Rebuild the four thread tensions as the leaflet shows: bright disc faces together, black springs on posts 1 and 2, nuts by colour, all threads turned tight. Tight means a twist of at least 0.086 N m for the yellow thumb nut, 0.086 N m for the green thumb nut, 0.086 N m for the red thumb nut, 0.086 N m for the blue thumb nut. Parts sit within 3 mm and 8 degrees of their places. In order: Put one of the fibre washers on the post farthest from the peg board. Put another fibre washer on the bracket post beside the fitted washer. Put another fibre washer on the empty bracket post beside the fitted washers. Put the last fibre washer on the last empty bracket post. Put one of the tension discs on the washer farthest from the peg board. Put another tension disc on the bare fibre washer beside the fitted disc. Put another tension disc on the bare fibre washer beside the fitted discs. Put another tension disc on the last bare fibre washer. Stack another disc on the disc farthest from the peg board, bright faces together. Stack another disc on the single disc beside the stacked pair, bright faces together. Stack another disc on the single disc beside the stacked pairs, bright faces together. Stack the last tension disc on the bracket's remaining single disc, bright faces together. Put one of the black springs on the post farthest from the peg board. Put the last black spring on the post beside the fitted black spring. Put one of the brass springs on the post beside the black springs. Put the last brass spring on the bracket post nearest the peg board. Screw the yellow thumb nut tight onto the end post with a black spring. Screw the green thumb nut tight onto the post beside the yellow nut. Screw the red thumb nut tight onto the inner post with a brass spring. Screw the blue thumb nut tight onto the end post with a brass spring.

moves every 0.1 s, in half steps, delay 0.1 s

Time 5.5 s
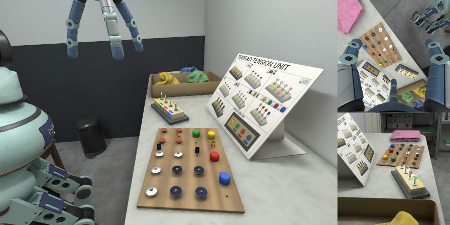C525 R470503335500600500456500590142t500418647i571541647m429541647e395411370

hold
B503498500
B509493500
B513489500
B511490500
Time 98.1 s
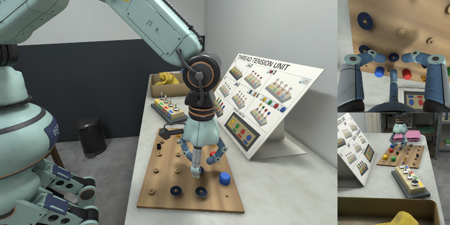C525 R517579331500600500532500595038t500473632i524514633m476514633e452463353

R502524501
R500518500
R500508500
hold
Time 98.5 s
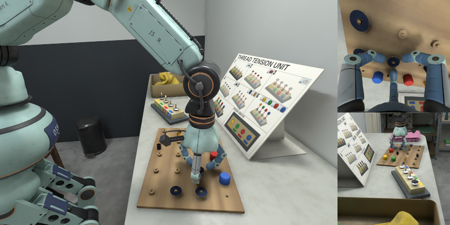C525 R517583331500600500532500595038t500473632i524514633m476514633e453466353

hold
hold
Rt500505501i495497500m504498500
hold
Rm504498500
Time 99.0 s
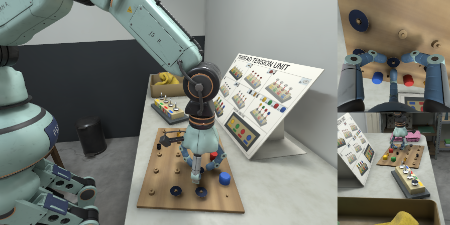C525 R517584331500600500532500595034t500476633i522512633m478513633e453466353

Rt500503500i495497500m504497500
Rt500503500i495497500m504497500
Rt500503500i495497500m504498500
Rt500499499i500500499m505498500
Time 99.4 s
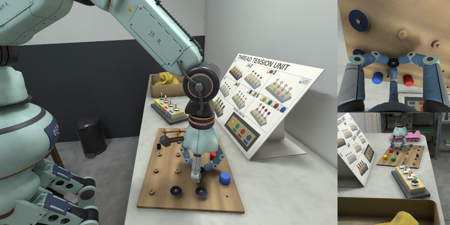C525 R517584331500600500532500595024t500479633i517510633m482510633e453466353

R500502500t500501499i497498498m502499499
Rt500503498i494497496m504498497
Rt500503499i496498498m502499498
R500494500
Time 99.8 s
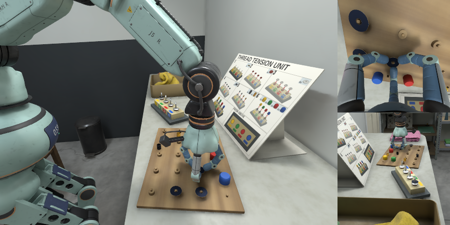C525 R517584331500600500532500595022t500479633i516509632m484509632e453466353

R500482500i497497499m502498499
R499468509i498498499m501498499
R494460525500498500500
R488462554500496500500i499498499
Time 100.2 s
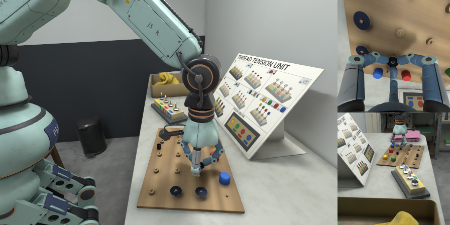C525 R516579333500600500532500595021t500480633i515509632m484509632e452463354

R482466585500494500500
R477468608499492502500
R474472621501492503500
R475476623502494501500
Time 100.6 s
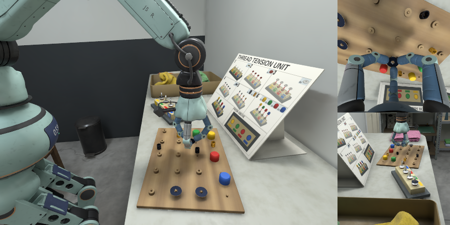C525 R511570356500600499527501596021t500480633i515509632m484509632e447450368

R475478623502494501500t500503498i498497498
R473478625502492501500t500502498
R472480627502492501500m502498499
R473484625500492500500i498499499m502498499
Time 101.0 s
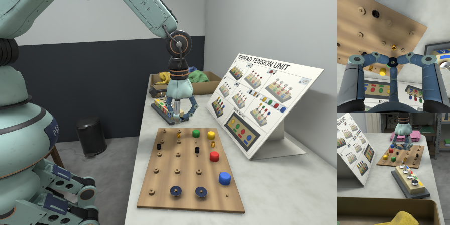C525 R506566380500600500522500597021t500480632i515508632m484509632e443444378

R473484625500492500500
R475486623502492501500m501498499
R475486623502492501500
R472488627502492501500
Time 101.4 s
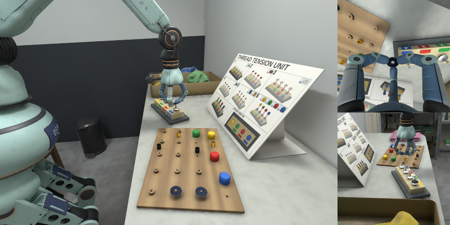C525 R500562411500600499516501599021t500480632i515508632m484509632e437441395

R473492625502494501500t500501499
R477496615502494501500
R481502599502492501500
R485508573500492500500t500502499
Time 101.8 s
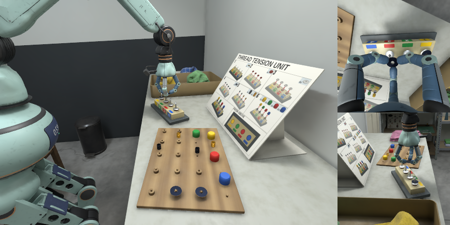C525 R495561434500600499511501599021t500480632i515508632m484509632e435442404

R492516540
R497516517502498501500
R500508504
R500504500
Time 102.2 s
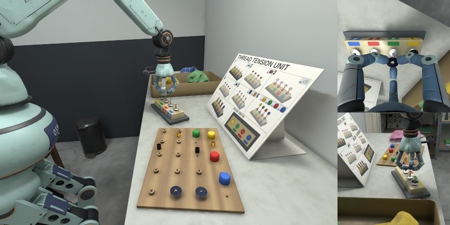C525 R493564442499600499508501600021t500480632i515508632m484509632e435445410

hold
hold
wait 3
R499502502
hold
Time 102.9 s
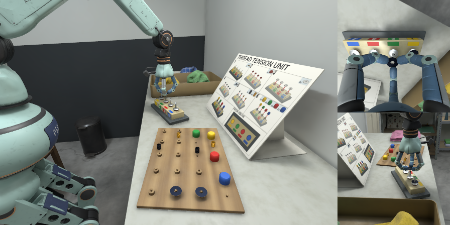C525 R493565442499600500508500600021t500480632i515508632m484509632e435446410

R499504502
R500508500
R502510501
R503510502
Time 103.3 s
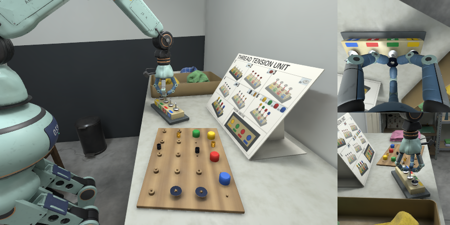C525 R493566442499600500508500600021t500480632i515508632m484509632e435446410

R502506501
hold
hold
R500508500
R500518500
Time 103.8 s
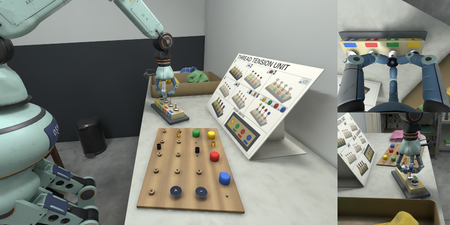C525 R493567442499600500508500600021t500479632i515508632m484509632e436447410

R502524501
R502526501
R500520500
R500512500t500501500i499500499
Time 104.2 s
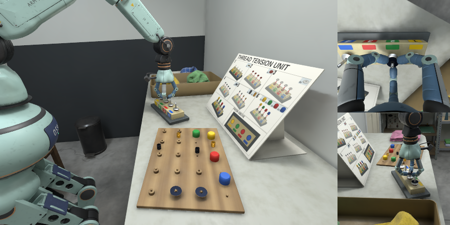C525 R493572442499600500508500600021t500479632i515507632m484508632e437450411

Rt500502500
hold
Rt500502499i498499499m502498498
hold
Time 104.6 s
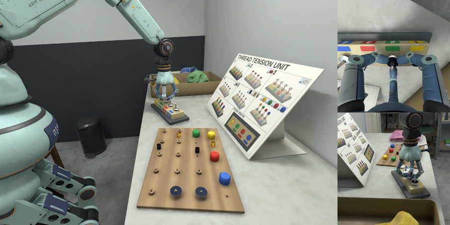C525 R493573442499600500508500600021t500480632i515508632m484508632e438451412

hold
Rt500501500i499500500m501499500
R502502501500498500500t500499500i501501500m499501500
Rt500497500i503502500m497502500
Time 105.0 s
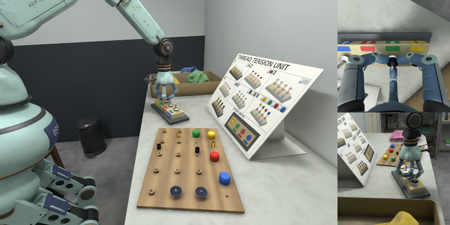C525 R493573442499600500508500600021t500479632i515508632m484509632e438451412

R500500500t500494500i505503500m495503500
R500488500t500492500i508505500m494504500
R500474500501500498500t500496501m495503501
R499460497i504503501
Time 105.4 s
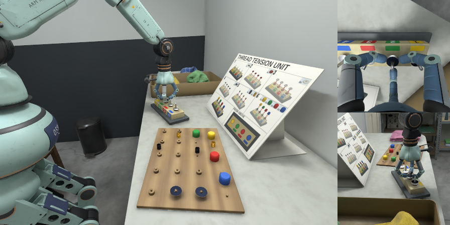C525 R493571443500600500507500600035t500472632i521511632m479512632e437449411

R501454491t500501500
R502464466
R503478438
R505488409
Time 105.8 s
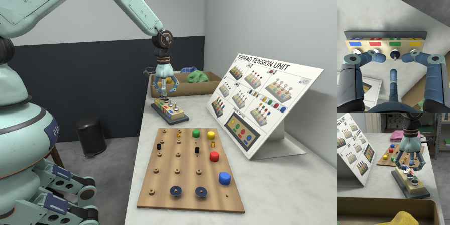C525 R493564439500600500507500600038t500473633i524513633m477513633e435444408

R505496390
R507502379
R508504378
R507508377
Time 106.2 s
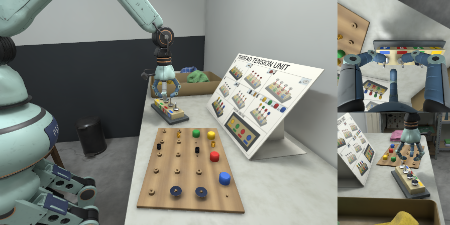C525 R495562416500600501507499600038t500473632i524513633m477513633e435439397

R506508378
R507510377
R508510378
R508512378
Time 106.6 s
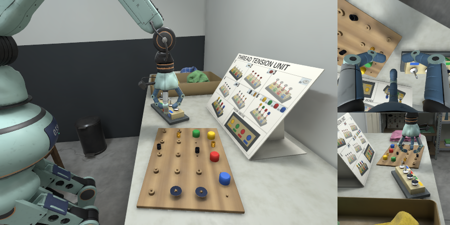C525 R496564389500600501507499600038t500473632i524513633m477513633e437437384

R507514377
R506514378
R507514379
R507516379
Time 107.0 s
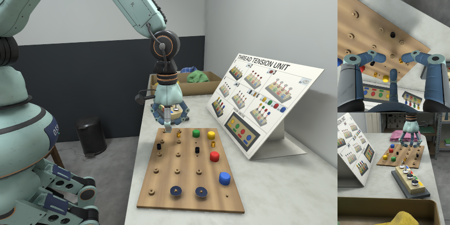C525 R498567362500600501507499600038t500473632i524513633m477513633e440439371

R507518377
R506520378
R508522382
R507524395
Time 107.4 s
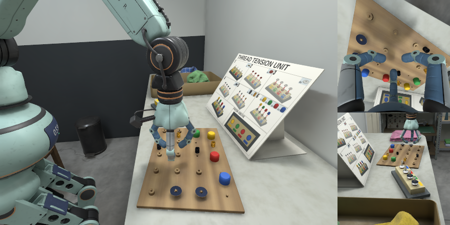C525 R499571335500600501507499600038t500473632i524513633m477513633e443445356

R504524415
R502522447
R503522473
R501514491
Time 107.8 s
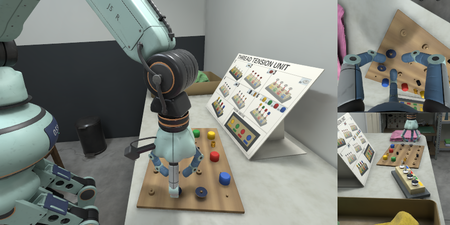C525 R500576316500600501507499600038t500473632i524513633m477513633e445453346

R501506498
hold
R500502500
hold
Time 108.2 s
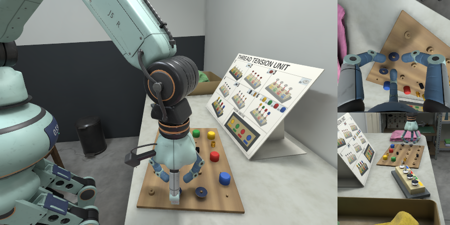C525 R500578315500600500507500600038t500473632i524513633m477513633e445455345

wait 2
R499508502
R497516501
R497520501
R498520499
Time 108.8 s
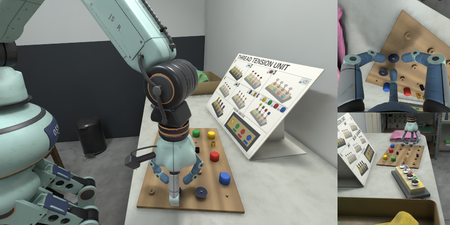C525 R500580315500600500507500600038t500473632i524513633m477513633e446456345

R500516500
R500510500
R500504500
hold
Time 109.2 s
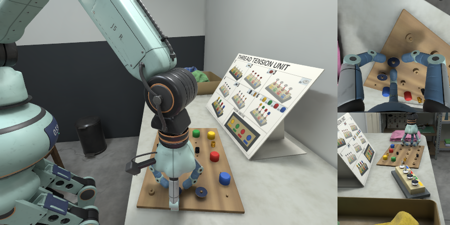C525 R500583315500600500507500600038t500473632i524513633m477513633e447458344

hold
Rt500505500i495498500m505498500
hold
Rt500505500i495497500
Rt500503500i495497500m504497500
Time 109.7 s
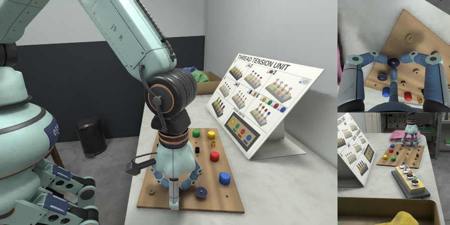C525 R500583315500600500507500600030t500477632i520512633m480511633e447458344

Rt500502500i495497500m504497500
Rt500503500i495497500m504497500
Rt500499500i499499499m501500499
Rt500501499i496498497m503499498
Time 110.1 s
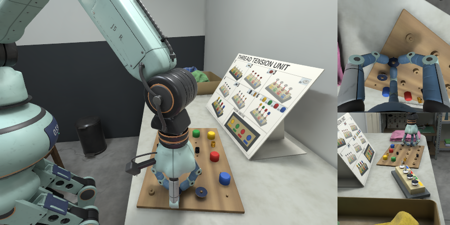C525 R500583315500600500507500600023t500479633i516509634m483509633e447458344

Rt500502498i495497496m505498497
hold
R500494500i497498498
R500482500
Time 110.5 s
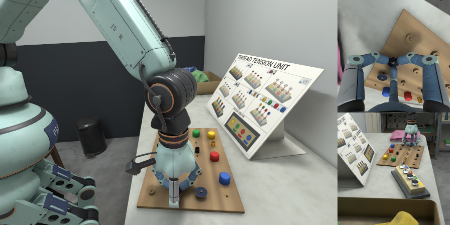C525 R500583315500600500507500600022t500479632i515508632m484509632e447458344

R501472510m503498498
R500470526
R499470554
R499470589
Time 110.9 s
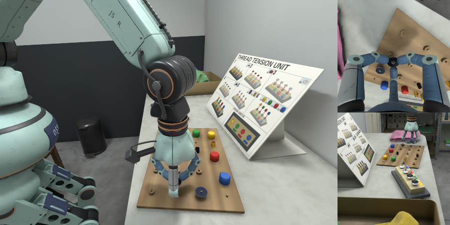C525 R500577319500600500507500600022t500479632i516508632m484509632e445454346

R500472613
R500474625
R500476628
R500476628
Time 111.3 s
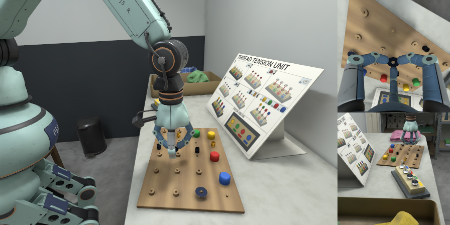C525 R500571344500600499507501600022t500479632i515508632m484509632e443445360

R499478629
R497480628
R498480627
R500482628
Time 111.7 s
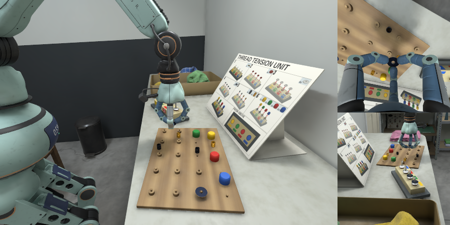C525 R499566372500600499507501600022t500479632i515508632m484509632e440440375

R501482630i497499499m502497498
R500484628
R499486629
R498488627
